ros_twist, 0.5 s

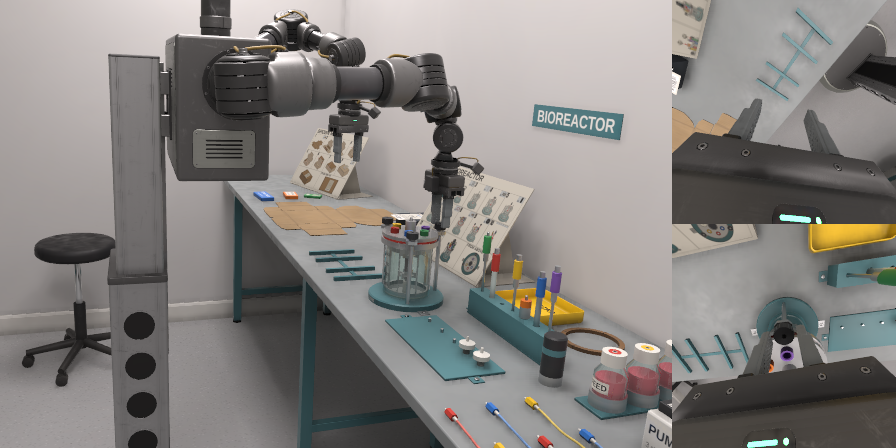R 600 -10 197, 0 0 -100, 11 -99 0, 34. L 455 306 307, 0 0 -100, -92 -39 0, 60. Base. Camera -116 -1385 552, 30 92 -24, 95 -30 5

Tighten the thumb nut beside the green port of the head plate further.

right_twist: {linear: {x: -0.003, y: -0.002, z: 0.032}, angular: {x: 0.00, y: 0.00, z: 0.10}}
right_gripper: {position: 0.033}
left_twist: {linear: {x: 0.000, y: 0.000, z: 0.000}, angular: {x: 0.00, y: 0.00, z: 0.00}}
left_gripper: {position: 0.060}
cmd_vel: {linear: {x: 0.000, y: 0.000}, angular: {z: 0.000}}
